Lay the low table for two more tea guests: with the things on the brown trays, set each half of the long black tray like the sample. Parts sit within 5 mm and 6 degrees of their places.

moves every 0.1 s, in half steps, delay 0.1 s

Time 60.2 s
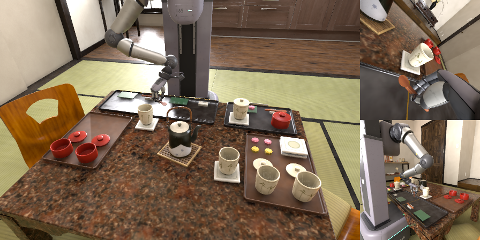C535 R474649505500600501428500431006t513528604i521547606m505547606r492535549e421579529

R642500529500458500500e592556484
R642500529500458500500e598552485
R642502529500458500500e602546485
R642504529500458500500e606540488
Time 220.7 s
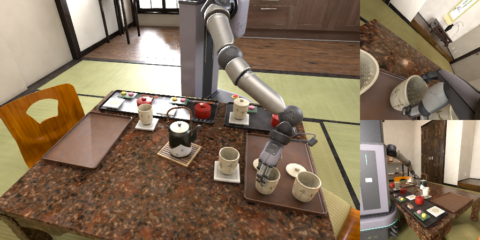C535 R568646376500600501429501429065t513502605i519582606m505577605r491534553e543576452

R500462502r500500498
R502434500498496500500i500499501m500491499r500500498
R502412502500494500500
R491396505500490500500r500501498e431466488
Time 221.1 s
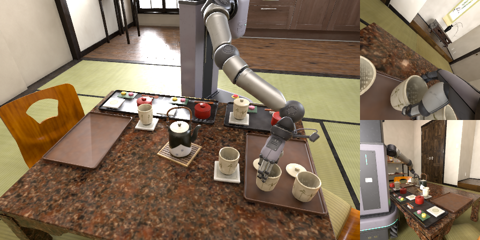C535 R568638376500600500430500428066t513502605i520583606m505577605r491534550e537572450

R475388512500488500500
R458390518500486502500
R448398523500486502500r500501498
R447414525500488500500e413444502
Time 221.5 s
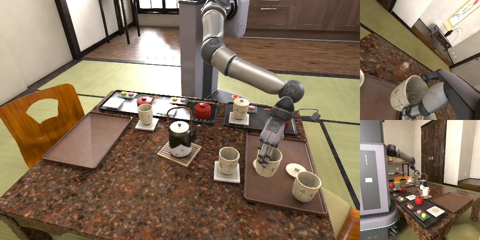C535 R563622378500600500436500424066t513502605i520583606m505577605r491535549e523566449

R456432522500492500500e431452506
R470456515e457466504
hold
R494490503
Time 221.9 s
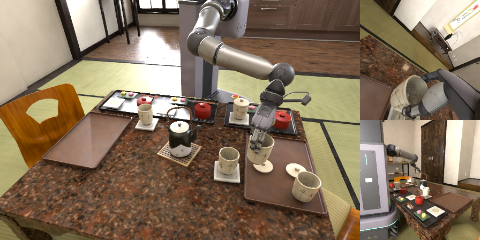C535 R557613381500600500438500421066t513502605i520583606m505577605r491536547e514559449

hold
hold
hold
hold
B496498493
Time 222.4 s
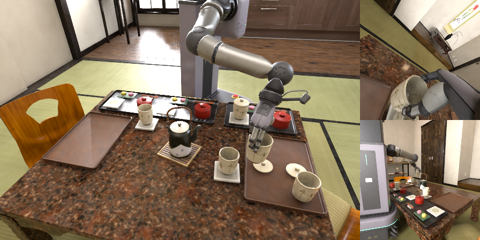C535 R557613381500600500438500421066t513502605i520583606m505577605r491536547e514559449

B488495481
B480491468
B472488456
B465485445
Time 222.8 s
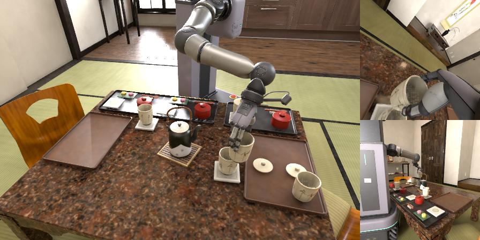C535 R533613383500600500432500427066t513502605i520583606m505576605r491536547e496559455

B459484436
B456483430
B454482426
R502496502500498500500 B453481424
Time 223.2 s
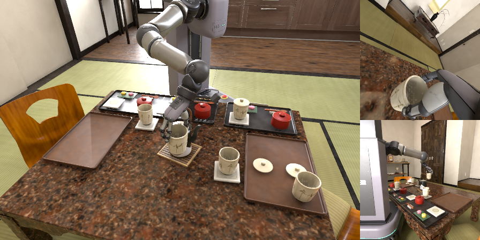C535 R479613397500600500418500443066t513502605i520583606m505576605r491536547e458559475

B453482426
B456483430
B460484436
B466486444
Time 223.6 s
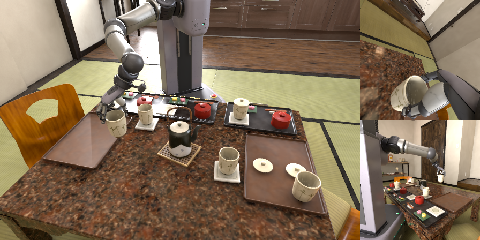C535 R427613422500600500408500461066t513502605i520583606m505576605r491536547e423559503

B472489455
B480492468
B488495481
hold
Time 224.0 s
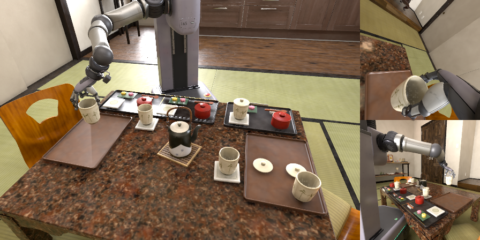C535 R405613439500600500405500470066t513502605i520583606m505576605r491536547e409559519

hold
R502498498
hold
hold
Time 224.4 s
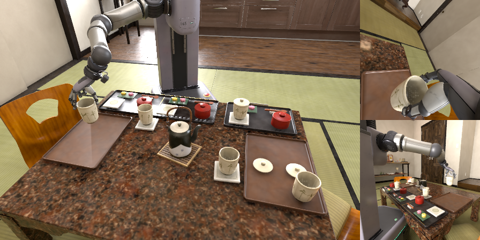C535 R405613439500600500405500470066t513502605i520583606m505576605r491536547e409559519

hold
R500502520500496500500
R500506544500492500500t499510500i500496501
R499514576500486500500
R497518602500482500500
